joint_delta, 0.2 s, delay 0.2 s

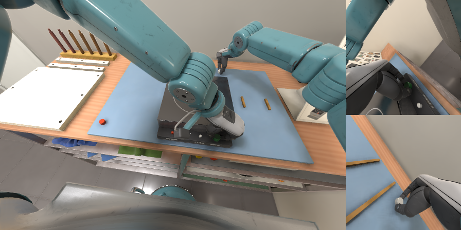R joints 101 16 -98 47 75 -52 25, 742 -169 27, 2 -11 -99, 98 19 0, 7, tips 15 30 124, 16 60 125, 7 44 71. L joints 135 4 -117 118 95 -19 16, 334 -107 64, 11 -1 -99, 9 100 0, 6, tips 16 -32 124, 16 -63 126, 7 -45 62. Torso joints 238. Base. Camera 168 10 391, 57 7 -82, 13 -99 0

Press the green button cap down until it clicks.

R500500500500500500500493t501508498i501494499m500500496 L499511518498528480473504t500504500i500497500m500500501 B500500500
